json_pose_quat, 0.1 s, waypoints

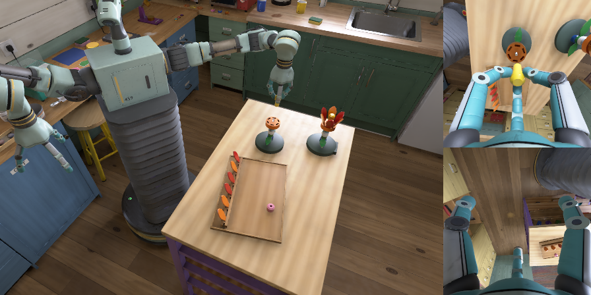R 377 -351 347, 0 0 -100, 0 100 0, 142, tips 0 -82 147, 71 41 147, -71 41 147. L 406 507 284, 0 0 -100, 17 99 0, 22, tips 0 19 146, 15 -9 146, -17 -9 146. Base. Camera 1126 -170 991, -60 34 -73, 49 87 0
{"right": {"position": [0.377, -0.351, 0.347], "rotation": [0.000, -0.001, -1.000, 0.000], "gripper": 0.142, "thumb": [0.000, -0.082, 0.147], "index": [0.071, 0.041, 0.147], "middle": [-0.071, 0.041, 0.147]}, "left": {"position": [0.406, 0.507, 0.284], "rotation": [0.001, 0.083, 0.997, -0.001], "gripper": 0.022, "thumb": [0.000, 0.019, 0.146], "index": [0.015, -0.009, 0.146], "middle": [-0.017, -0.009, 0.146]}, "base": [0.000, 0.000, 0.000]}

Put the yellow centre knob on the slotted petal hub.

{"right": {"position": [0.377, -0.351, 0.346]}, "left": {"position": [0.406, 0.507, 0.264], "rotation": [0.001, -0.210, 0.978, -0.001], "gripper": 0.007, "thumb": [0.000, 0.009, 0.142], "index": [0.001, -0.003, 0.140], "middle": [-0.003, -0.002, 0.140]}}
